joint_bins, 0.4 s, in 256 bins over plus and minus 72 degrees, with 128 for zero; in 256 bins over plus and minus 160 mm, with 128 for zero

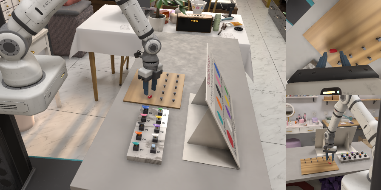R joints -14 44 107 0 29 53, 561 127 48, 0 0 -100, 62 78 0, 41. Torso joints 543. Base. Camera 606 -848 699, -6 82 -57, 100 9 1

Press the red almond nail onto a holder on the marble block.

128 131 127 128 125 127 95 128 128 128 128
